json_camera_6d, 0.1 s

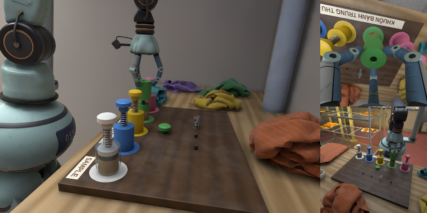R -55 -85 715, -5 95 31, 48 -25 84, 46, tips 0 -31 146, 27 15 146, -28 16 146. Base. Camera 297, 4 -95 -31
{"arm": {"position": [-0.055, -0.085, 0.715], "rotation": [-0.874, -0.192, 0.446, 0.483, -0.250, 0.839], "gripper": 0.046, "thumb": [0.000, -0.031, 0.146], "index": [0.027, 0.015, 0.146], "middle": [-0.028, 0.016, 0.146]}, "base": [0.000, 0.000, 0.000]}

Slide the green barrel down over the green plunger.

{"arm": {"position": [-0.056, -0.070, 0.719], "rotation": [-0.874, -0.191, 0.446, 0.483, -0.251, 0.839], "gripper": 0.032, "thumb": [0.000, -0.020, 0.143], "index": [0.013, 0.007, 0.141], "middle": [-0.014, 0.008, 0.142]}, "base": [0.000, 0.000, 0.000]}
